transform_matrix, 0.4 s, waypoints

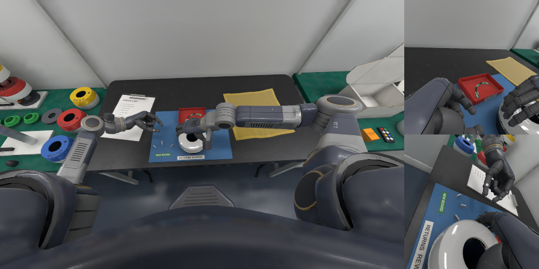R 372 30 812, -2 4 -100, 36 93 3, 96, tips 16 -22 118, 21 114 119, 4 116 120, -12 114 118, -27 107 100. L 430 182 835, -25 -78 -57, -95 31 -1, 8, tips 15 -31 125, 16 -64 126, 7 -43 74, -10 -40 66, -21 -39 59. Base. Head -3 62. Camera 97 -2 1370, 47 -2 -88, -5 -100 0
right matrix: -0.933 0.360 -0.017 0.372 0.359 0.933 0.043 0.030 0.031 0.034 -0.999 0.812; gripper: 0.096; thumb: 0.016 -0.022 0.118; index: 0.021 0.114 0.119; middle: 0.004 0.116 0.120; ring: -0.012 0.114 0.118; little: -0.027 0.107 0.100
left matrix: -0.184 -0.950 -0.252 0.430 -0.544 0.312 -0.779 0.182 0.819 -0.006 -0.574 0.835; gripper: 0.008; thumb: 0.015 -0.031 0.125; index: 0.016 -0.064 0.126; middle: 0.007 -0.043 0.074; ring: -0.010 -0.040 0.066; little: -0.021 -0.039 0.059
base: 0.000 0.000 0.000
head: -0.049 1.080

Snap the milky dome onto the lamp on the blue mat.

right matrix: -0.933 0.360 -0.016 0.373 0.359 0.932 0.042 0.029 0.030 0.033 -0.999 0.811; thumb: 0.014 0.022 0.125; index: 0.018 0.086 0.125; middle: 0.006 0.096 0.123; ring: -0.010 0.107 0.120; little: -0.028 0.109 0.099
left index: 0.016 -0.064 0.125; ring: -0.010 -0.040 0.065; little: -0.021 -0.039 0.060
head: -0.050 1.078
